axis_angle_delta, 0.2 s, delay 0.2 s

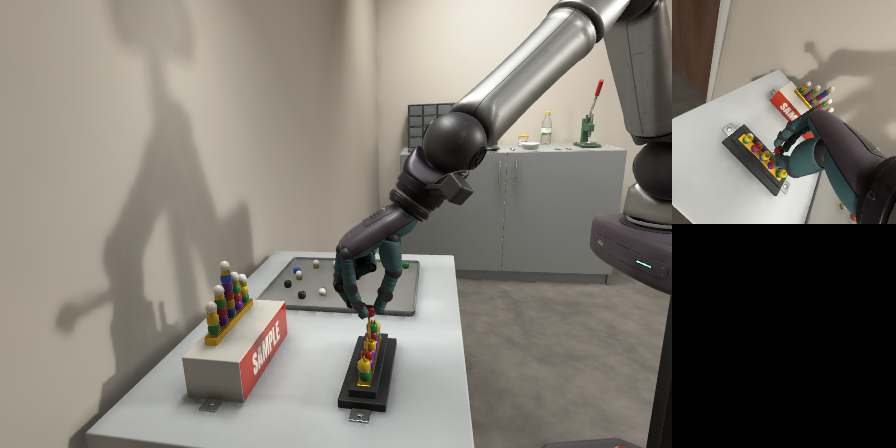R 632 220 103, 1 0 -100, 100 0 1, 6, tips 15 35 124, 24 56 126, 7 56 125, -10 42 56, -22 42 51. Base. Camera 691 768 365, -3 -96 -26, -100 5 -5

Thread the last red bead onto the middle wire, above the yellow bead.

position: 0.0 0.1 -2.2; gripper: 0.0; thumb: 0.3 1.2 -0.4; index: -0.2 -0.9 -0.3; middle: 0.0 -0.4 -0.1; ring: 0.0 0.0 0.0; little: 0.0 0.0 0.0
base: 0.0 0.0 0.0
